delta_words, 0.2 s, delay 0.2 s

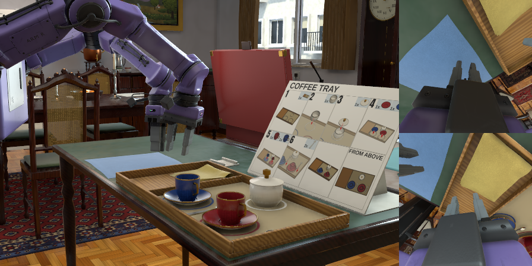R -59 251 1229, -18 98 6, 92 19 -34, 36. L -124 274 1355, -5 99 -16, -32 -17 -93, 20. Base. Camera 342, 0 17 99, 100 0 0

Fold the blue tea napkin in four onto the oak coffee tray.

R left 35 away 40 tipnear 1 ccw 18 tipright 4 L left 53 away 68 tipaway 4 cw 19 tipright 2 B500500500
